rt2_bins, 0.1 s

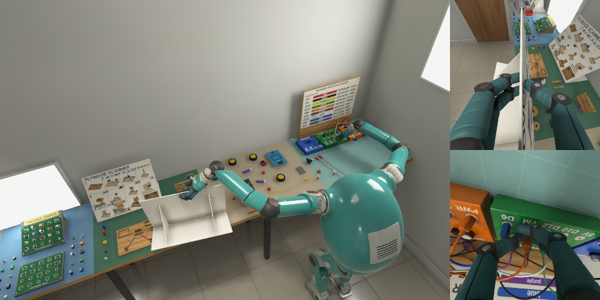R 660 -399 877, 55 5 -83, -26 96 -12, 0, tips 0 -6 143, 12 -4 141, -12 13 147. L 287 850 1216, 15 77 -62, 98 -18 2, 0, tips 0 5 145, 12 -11 145, -12 -6 145. Base. Camera -690 878 2305, 73 -20 -66, -33 -94 -8

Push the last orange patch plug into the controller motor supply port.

0 128 128 128 128 128 128 255 128 128 128 128 128 128 128 128 128 128 128 128 128 128 128 255 128 128 128 128 128 128 128 128 128 128 128 128
